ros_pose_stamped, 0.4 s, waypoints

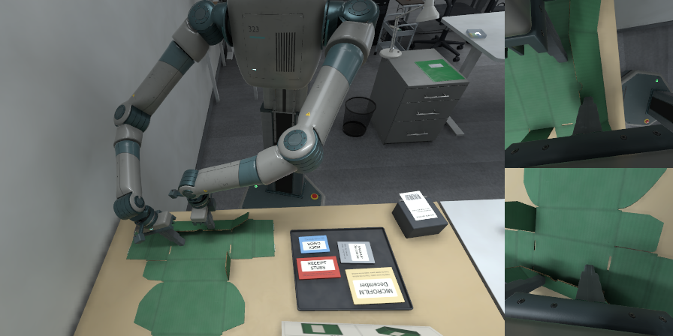R 612 -258 15, -7 34 -94, 25 -90 -34, 0. L 535 -158 45, -1 0 -100, -97 -26 1, 0. Base. Camera 924 197 883, -62 -25 -74, -28 96 -9
right_pose: {position: {x: 0.6123, y: -0.2575, z: 0.0150}, orientation: {x: -0.976, y: -0.132, z: 0.011, w: 0.175}}
right_gripper: {position: 0.0000}
left_pose: {position: {x: 0.5350, y: -0.1584, z: 0.0450}, orientation: {x: 0.792, y: -0.610, z: -0.004, w: 0.004}}
left_gripper: {position: 0.0000}
base: {forward: 0.0000, left: 0.0000, turn_left: 0.000}

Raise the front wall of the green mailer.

right_pose: {position: {x: 0.6057, y: -0.2578, z: -0.0050}, orientation: {x: -0.976, y: -0.132, z: 0.022, w: 0.173}}
left_pose: {position: {x: 0.5430, y: -0.1568, z: 0.0314}, orientation: {x: 0.793, y: -0.609, z: 0.000, w: 0.001}}
left_gripper: {position: 0.0009}
base: {forward: 0.0002, left: -0.0001, turn_left: 0.000}
